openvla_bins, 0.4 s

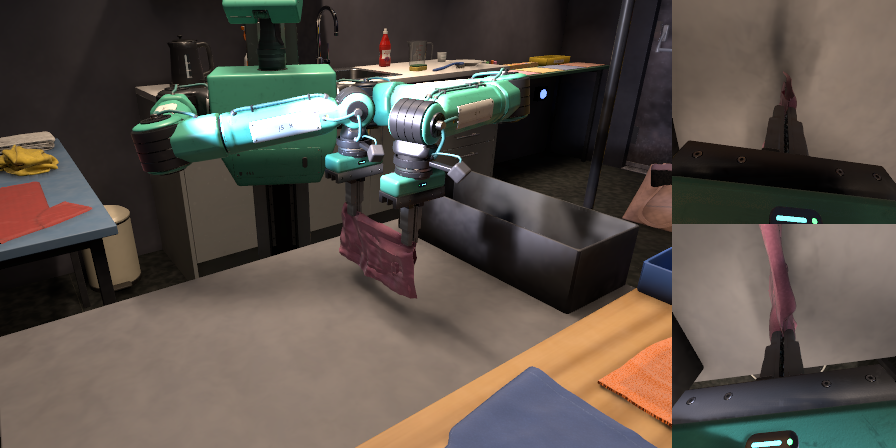R 38 -31 1031, 2 91 41, -83 24 -50, 2. L 133 24 896, 0 92 39, -83 22 -51, 2. Base. Camera 534, -2 -92 -40

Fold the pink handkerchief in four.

153 122 146 128 128 127 0 153 122 146 128 128 128 4 128 128 128
